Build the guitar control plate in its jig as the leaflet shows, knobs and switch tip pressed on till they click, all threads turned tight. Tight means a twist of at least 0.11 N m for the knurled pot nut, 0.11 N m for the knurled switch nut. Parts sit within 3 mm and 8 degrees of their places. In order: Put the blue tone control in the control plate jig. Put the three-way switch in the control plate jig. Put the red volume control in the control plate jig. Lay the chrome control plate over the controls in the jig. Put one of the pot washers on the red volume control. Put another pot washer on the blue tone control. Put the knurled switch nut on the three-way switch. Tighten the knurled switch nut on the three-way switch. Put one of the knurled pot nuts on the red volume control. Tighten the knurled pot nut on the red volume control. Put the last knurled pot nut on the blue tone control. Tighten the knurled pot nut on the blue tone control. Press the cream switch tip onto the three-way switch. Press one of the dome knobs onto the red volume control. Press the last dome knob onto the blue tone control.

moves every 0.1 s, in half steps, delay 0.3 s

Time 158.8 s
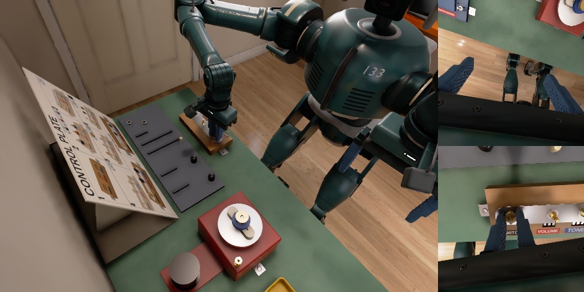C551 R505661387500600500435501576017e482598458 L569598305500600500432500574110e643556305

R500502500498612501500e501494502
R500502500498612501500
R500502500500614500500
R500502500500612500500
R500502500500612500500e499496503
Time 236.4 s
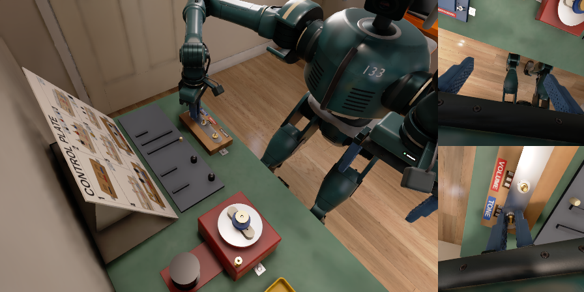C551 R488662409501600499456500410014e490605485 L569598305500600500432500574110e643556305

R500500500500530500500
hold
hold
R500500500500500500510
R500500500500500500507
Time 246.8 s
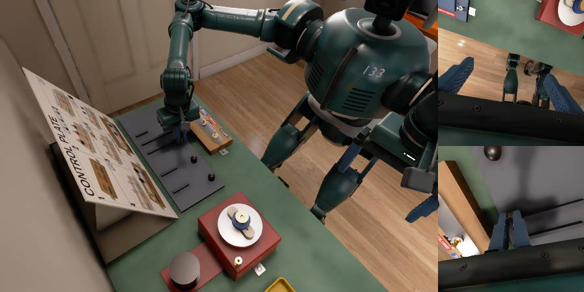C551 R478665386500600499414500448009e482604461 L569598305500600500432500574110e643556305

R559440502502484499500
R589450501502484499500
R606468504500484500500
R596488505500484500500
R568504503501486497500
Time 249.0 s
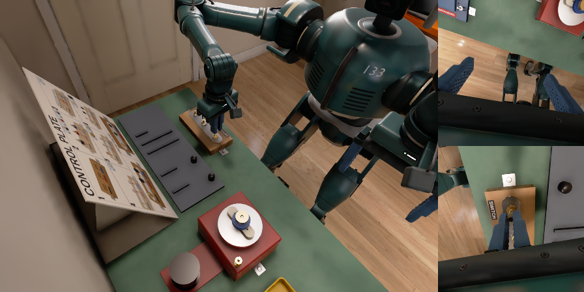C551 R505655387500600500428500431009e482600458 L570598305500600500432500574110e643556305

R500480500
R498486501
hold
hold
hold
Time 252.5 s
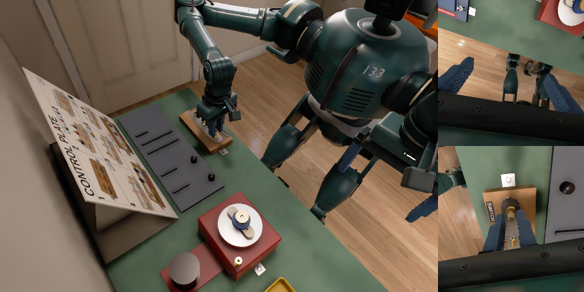C551 R505657387500600500428500431020e482600459 L569598305500600500432500574110e643556305

R495500411
R495510402
R494520401
R492530406
R494534427
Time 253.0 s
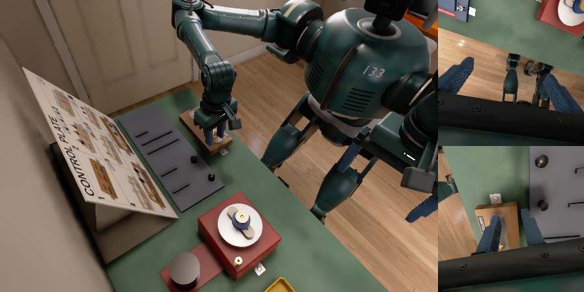C551 R504652372501600500428500431033e481597447 L569598305500600500432500574110e643556305

R497534453
R498522479
hold
hold
hold
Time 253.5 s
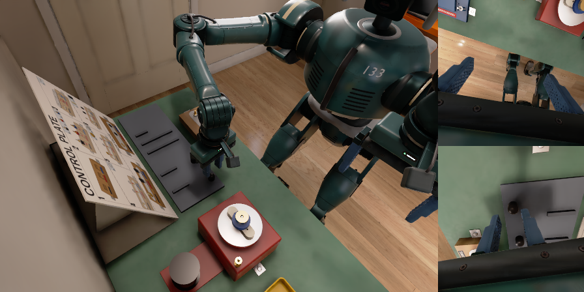C551 R503659353501600500428501431033e484601427 L569598305500600500432500574110e643556305

R498512496500500500494
R497524495
R499526498
R500520500
R500512500
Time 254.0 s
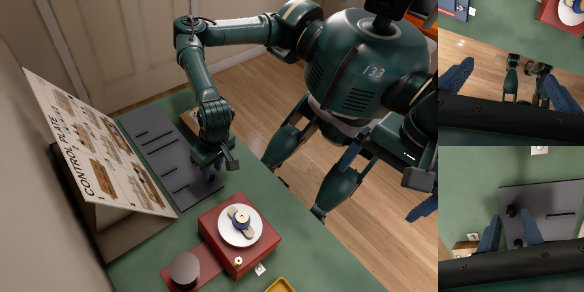C551 R503661353500600500428500431028e484602426 L569598305500600500432500574110e643556305

R500508500
hold
hold
R500500500499500498473
Re500492500
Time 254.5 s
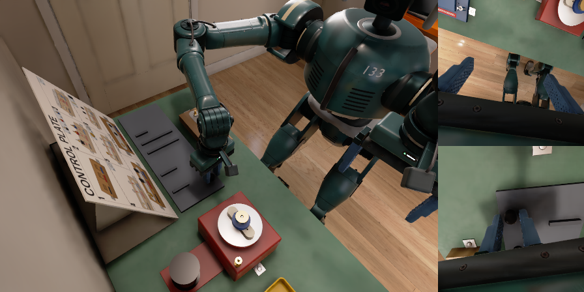C551 R503665352500600500428500431027e484604425 L569598305500600500432500574110e643556305

R500500500500500500500
hold
R500500500
hold
hold
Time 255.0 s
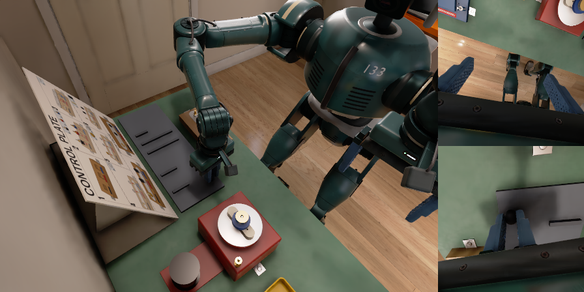C551 R503665352501600500428500431018e484603425 L569598305500600500432500574110e643555305

R500480500
R498460505
R495448527
R493450554
R488454581
R485464598
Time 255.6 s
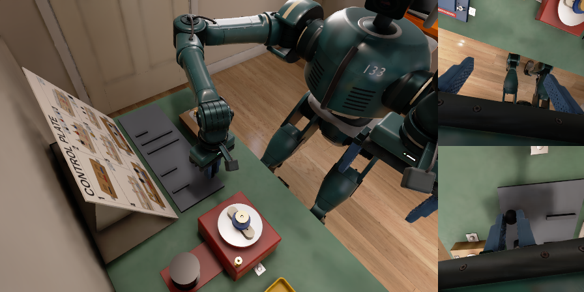C551 R502660353501600499428500430018e484601426 L569598305500600500432500574110e643555305

R486476604
R485484607
R484490608
R485498607
R489504588
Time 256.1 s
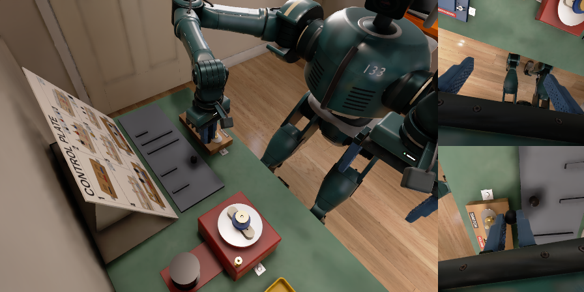C551 R499650377500600499428500431018e481597448 L569598305500600500432500574110e643555305

R492508562
R496508533
R499504512
hold
hold
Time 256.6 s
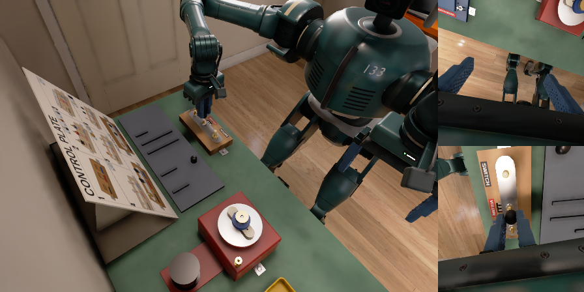C551 R496650399501600499428500431018e485600473 L569598305500600500432500574110e643555305

R500514500
R500528500
R500526500
R499516498
R500512500
R500510500
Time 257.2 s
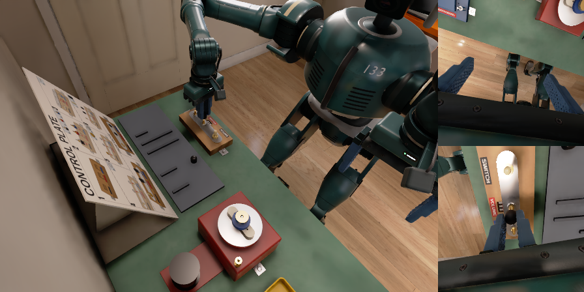C551 R495653400501600500428500431018e485601474 L569598305500600500432500574110e643555305

R500506500
hold
hold
hold
R500506500
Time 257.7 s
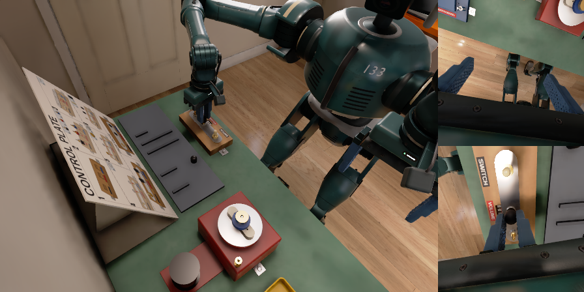C551 R495656400501600500428500431018e485602474 L569598305500600500432500574110e643555305

R500512500
R500514500
R500510500
R500514500
R500518500
R500520500
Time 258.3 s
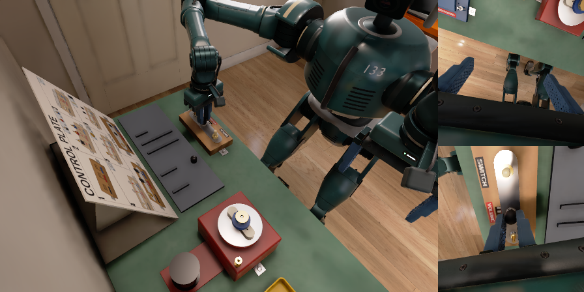C551 R495658399500600499428500431018e485602474 L570598305500600500432500574110e643555305

R500520500
hold
R500522500
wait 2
R500510500499500498512
R500500500
R500496500500500500500
hold
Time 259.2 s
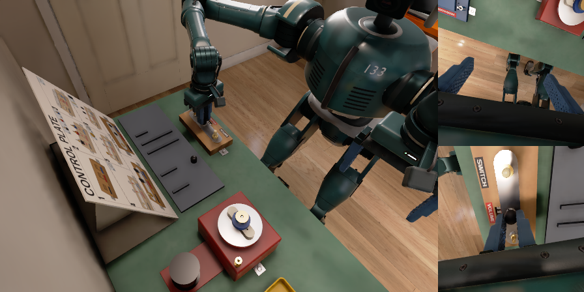C551 R496658399500600499428500431018e485603474 L570598305500600500432500574110e643555305

hold
hold
hold
hold
R498480501500500500503
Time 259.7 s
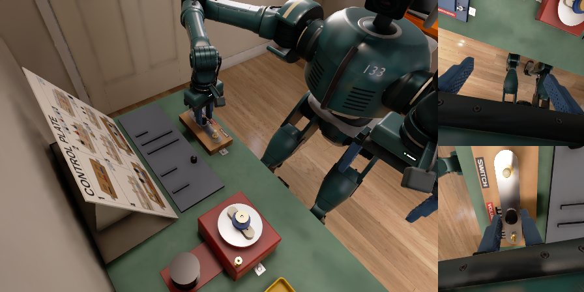C551 R496658400501600499428500431030e485603474 L569598305500600500432500574110e643555305

R497464495e500478496
R493468468e491480467
R487484437e482488435
R483500415e480490417
R481510407e483498406
R481518407e489502408
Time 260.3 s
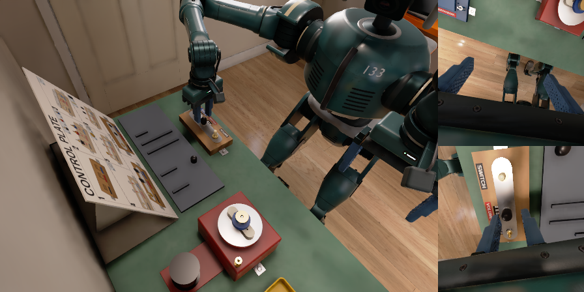C551 R495652395501600499428500431033e485600472 L569598305500600500432500574110e643556305

R481528411
R485532432
R492532455
R496520478
hold
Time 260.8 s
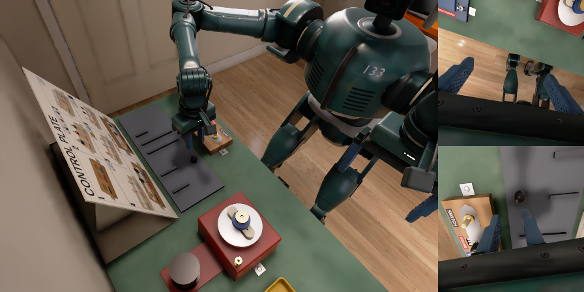C551 R490656371501600500428501431033e481599448 L569598305500600500432500574110e643556305

R500502500
hold
R500502500500500500494
R500512500
R500522500
R500524500
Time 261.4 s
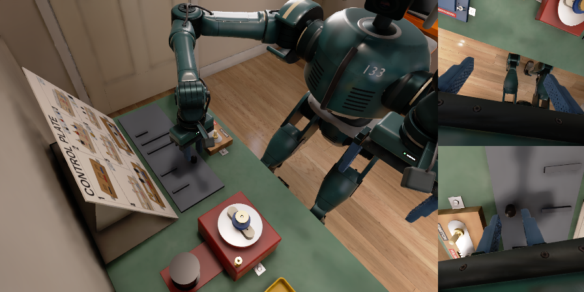C551 R489660367501600499428500431033e481601442 L569598305500600500432500574110e643556305

R500520500
R501512502
R500506500
hold
hold
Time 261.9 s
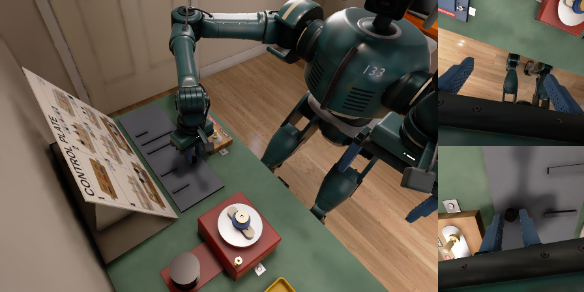C551 R489664367501600500428500431027e481603442 L569598305500600500432500574110e643556305

R500500500500500500473
hold
hold
hold
hold
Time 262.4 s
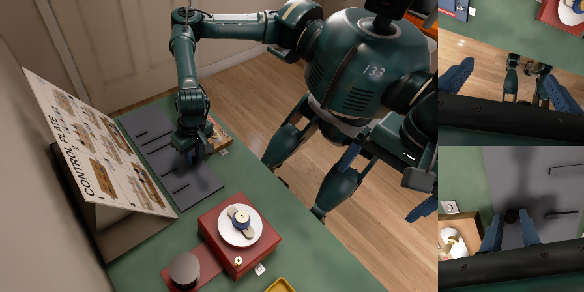C551 R489665367501600499428500431025e481604442 L569598305500600500432500574110e643556305

hold
R500482500
R501460506
R501444533
R500442564
R498450597
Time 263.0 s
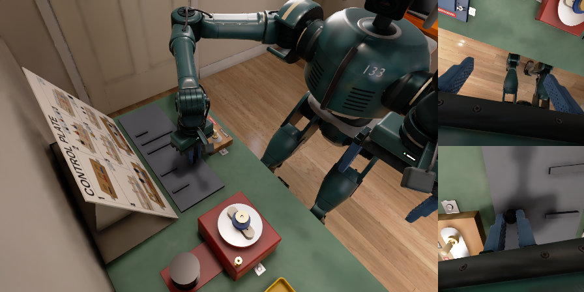C551 R489664367501600499428500431018e481603442 L569598305500600500432500574110e643556305

R497462617
R497478626
R498490623
R499502603
R498508574
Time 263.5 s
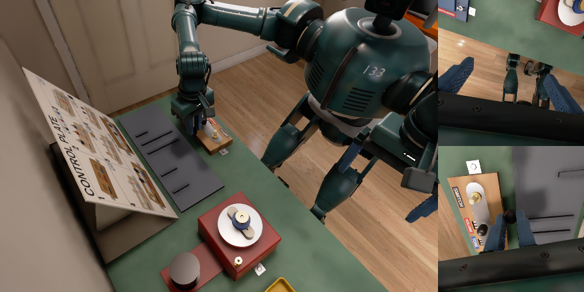C551 R489651386500600499428499431018e482599462 L569598305500600500432500574110e643556305

R500508540
hold
hold
hold
R500514500
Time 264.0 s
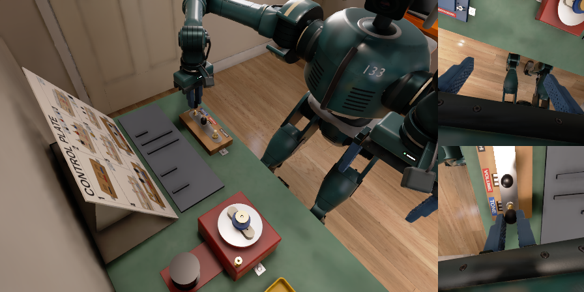C551 R488650409501600499428500431018e490602485 L569598305500600500432500574110e643556305

R499526498
R499524498
R500516500
R500512500
R500510500
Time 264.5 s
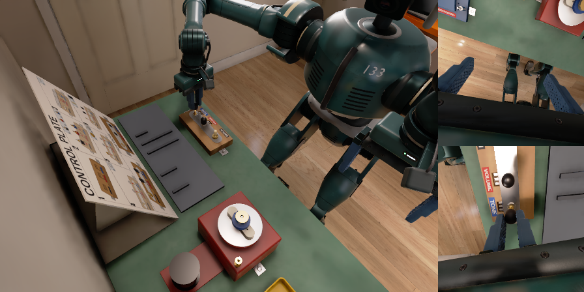C551 R488653410501600500428500431018e490603485 L569598305500600500432500574110e643556305

R500506500
hold
hold
R500506500
R500512500
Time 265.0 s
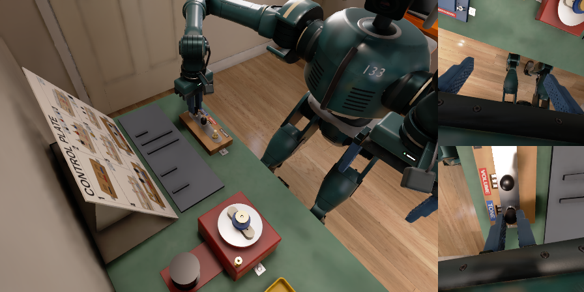C551 R488656409501600500428500431018e490603485 L569598305500600500432500574110e643556305

R500512500
R500510500
R500514500
R500518500
R500520500
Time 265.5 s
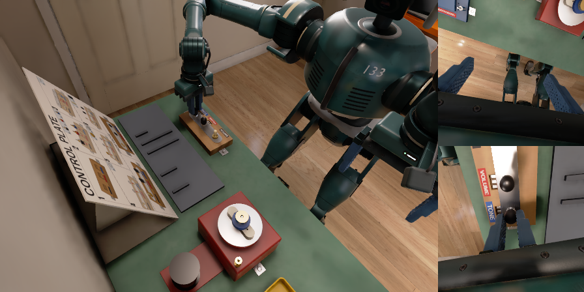C551 R488658409500600499428500431018e490604485 L570598305500600500432500574110e643556305

R500520500
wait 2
R500510500500500500511
R500500500
R500498500
R500494500
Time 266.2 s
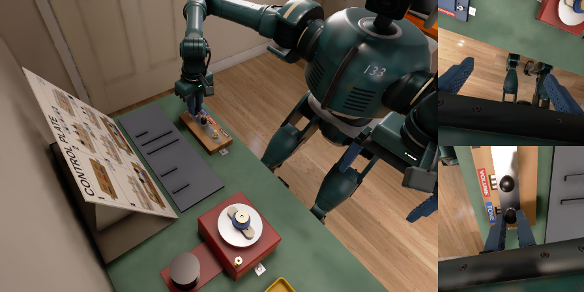C551 R488658409500600499428500431018e490604485 L570598305500600500432500574110e643556305

hold
hold
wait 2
R500476500500500500506e501486497
R500448500500500500521
R500416500
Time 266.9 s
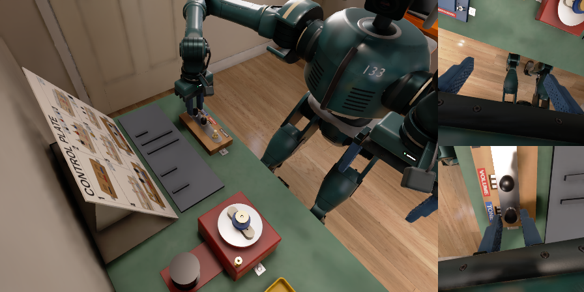C551 R488658409500600499428500431029e490604485 L569598305500600500432500574110e643556305

R500398500499500498518
R500400500
R502416499
R502452499
R500484500
